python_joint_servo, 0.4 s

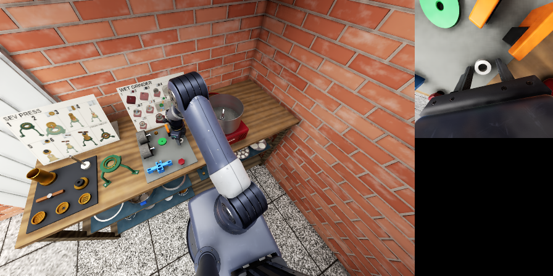R joints -16 59 77 0 45 -46, 549 140 25, -1 0 -100, 88 -48 -1, 54. Torso joints 541. Base. Camera 11 132 757, 55 -18 -81, -31 -95 0
arm.servo_j([-0.275, 1.027, 1.343, 0.007, 0.779, -0.803])
arm.gripper.move(0.054)
torso.move(0.541)
base.move(0.000, 0.000, 0.000)

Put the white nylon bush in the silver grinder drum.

arm.servo_j([-0.275, 1.029, 1.342, 0.006, 0.779, -0.802])
arm.gripper.move(0.014)
